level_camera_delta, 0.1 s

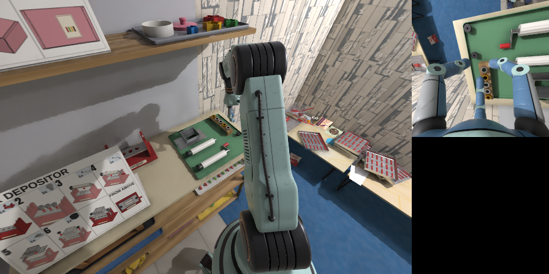R 158 513 635, 24 97 -9, -97 24 5, 39, tips 0 -29 146, 23 13 146, -23 13 146. Base. Camera 1543, 0 73 69, 100 0 0

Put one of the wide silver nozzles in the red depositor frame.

R483517531509524516503t500499500i502501501m498501501 B500500500
